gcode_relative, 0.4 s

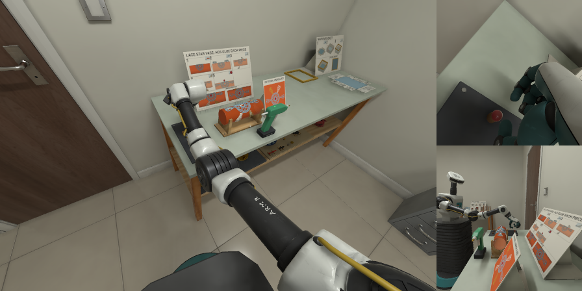R 772 -106 47, 3 0 -100, 98 18 3, 15, tips 17 26 107, 17 69 108, 6 43 74, -10 40 67, -21 39 60. Base. Camera 167 -32 502, 62 -27 -74, -34 -94 6

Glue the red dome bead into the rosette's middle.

G91 G1 X3.6 Y-2.0 Z-12.3 A0.0 B2.4 C0.1 S15.6
